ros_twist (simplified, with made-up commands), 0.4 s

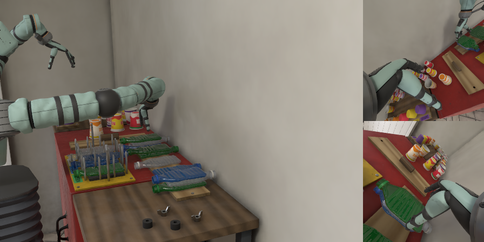R 634 -42 101, 0 0 -100, 20 98 0, 58, tips 13 -9 104, 13 87 104, 5 37 62. L 398 250 341, 0 0 -100, -100 0 0, 81, tips 13 10 103, 18 -89 104, 3 -90 105. Base. Camera -54 -1397 506, 52 82 -25, 84 -54 -2

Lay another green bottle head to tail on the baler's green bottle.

right_twist: {linear: {x: -0.001, y: -0.001, z: -0.041}, angular: {x: 0.00, y: 0.00, z: 0.00}}
right_gripper: {position: 0.058}
right_thumb: {thumb_x: 0.000, thumb_y: 0.000, thumb_z: 0.000}
right_index: {index_x: 0.000, index_y: 0.000, index_z: 0.000}
right_middle: {middle_x: 0.000, middle_y: 0.000, middle_z: 0.000}
left_twist: {linear: {x: 0.000, y: 0.000, z: 0.000}, angular: {x: 0.00, y: 0.00, z: 0.00}}
left_gripper: {position: 0.081}
left_thumb: {thumb_x: 0.000, thumb_y: 0.000, thumb_z: 0.000}
left_index: {index_x: 0.000, index_y: 0.000, index_z: 0.000}
left_middle: {middle_x: 0.000, middle_y: 0.000, middle_z: 0.000}
cmd_vel: {linear: {x: 0.000, y: 0.000}, angular: {z: 0.000}}
